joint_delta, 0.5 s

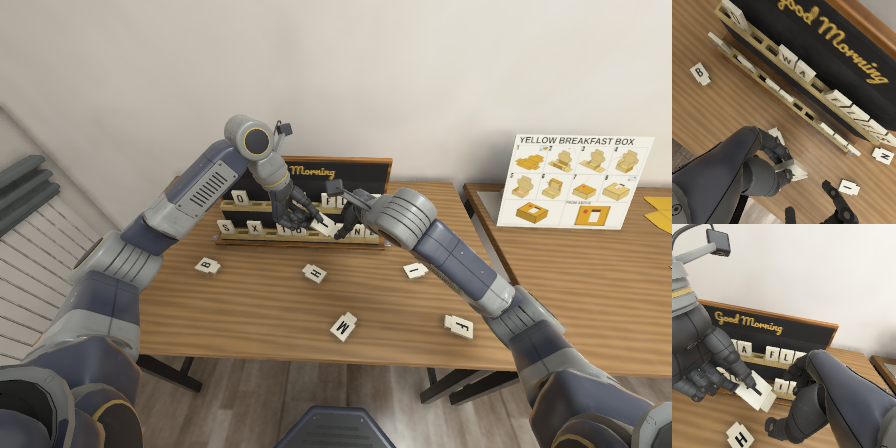R joints 21 55 -61 112 24 -90 78, 503 8 1015, 16 46 -87, 98 -17 9, 38, tips 15 10 125, 15 83 126, 6 44 73, -10 40 63, -22 39 58. L joints 30 74 -60 84 79 -102 124, 518 66 1011, -10 -80 -60, -23 -57 79, 6, tips 14 -45 124, 24 -63 126, 5 -68 126, -10 -40 67, -21 -39 59. Torso joints 557. Base. Camera 114 4 1418, 69 3 -72, 4 -100 0

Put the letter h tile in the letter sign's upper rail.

R381510453402429435564501t500500500i500500500m500500501r500500502l501500501 L558572439518390549217494t502481490i496497498m499501500r500500500l500500500 B500500500
